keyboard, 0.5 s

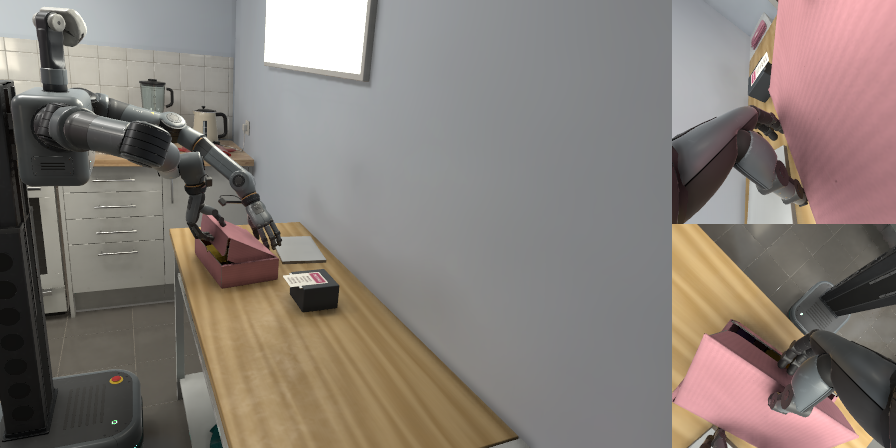R -337 535 1432, 63 69 36, -59 73 -35, 39, tips 17 19 124, 26 74 125, 6 74 124, -15 75 121. L -200 610 1556, 23 96 19, -57 -2 82, 86, tips 17 5 124, 28 -98 124, 6 -98 125, -17 -98 121. Base. Camera 1478, 3 32 95, 100 -9 0

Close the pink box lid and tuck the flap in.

R> a1 f6 i2 l4 x1 thumb 0 1 -1 L> x1
